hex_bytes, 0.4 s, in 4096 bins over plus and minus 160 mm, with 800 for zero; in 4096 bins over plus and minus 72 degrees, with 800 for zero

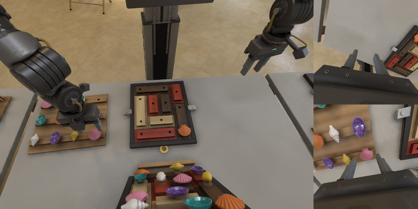R -238 533 242, 0 100 0, 99 0 12, 58. L 344 412 419, 0 100 0, -95 0 -32, 47. Camera 1393, 1 84 54, 100 -1 0

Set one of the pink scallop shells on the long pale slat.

7FE80285880080080078080080080080080080091A
